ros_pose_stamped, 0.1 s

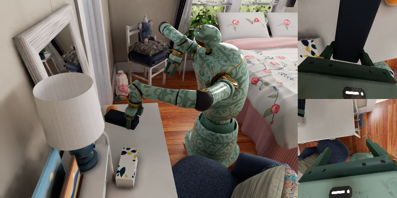R 419 4 219, 40 23 -89, 10 -97 -21, 110. L 660 335 116, 16 -7 -99, -45 -89 -1, 71. Camera 644 1112 797, -8 -82 -57, -100 9 1
right_pose: {position: {x: 0.4187, y: 0.0037, z: 0.2192}, orientation: {x: -0.971, y: -0.028, z: -0.209, w: 0.114}}
right_gripper: {position: 0.1100}
left_pose: {position: {x: 0.6604, y: 0.3346, z: 0.1165}, orientation: {x: 0.969, y: -0.233, z: 0.085, w: 0.015}}
left_gripper: {position: 0.0714}

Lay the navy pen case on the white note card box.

right_pose: {position: {x: 0.4184, y: 0.0037, z: 0.2193}, orientation: {x: -0.971, y: -0.028, z: -0.209, w: 0.114}}
left_pose: {position: {x: 0.6605, y: 0.3425, z: 0.1166}, orientation: {x: 0.984, y: -0.152, z: 0.090, w: 0.008}}
left_gripper: {position: 0.0615}
